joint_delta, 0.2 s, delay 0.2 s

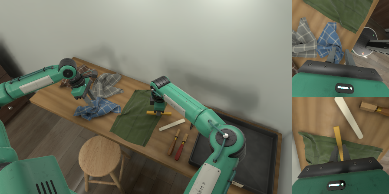R joints 102 11 -111 75 -74 75 -53, 660 -5 52, 0 -1 -100, -92 -39 0, 15. L joints 78 66 -70 111 103 -86 -25, 528 299 122, 1 -35 -94, -94 -33 11, 31. Torso joints 580. Base. Camera 133 -191 927, 53 26 -80, 44 -90 0

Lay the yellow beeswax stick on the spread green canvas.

R499441502471512497672495 B500500500
